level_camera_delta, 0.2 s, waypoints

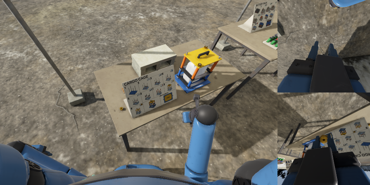R 264 632 284, 6 93 36, -100 8 -4, 26. L -483 746 100, -2 100 1, 5 1 -100, 36. Base. Head 0 54. Camera 910, 0 81 58, 100 0 0

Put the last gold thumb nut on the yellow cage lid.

R502502502499500501474 L502499502499501500500 B539466500 E498499
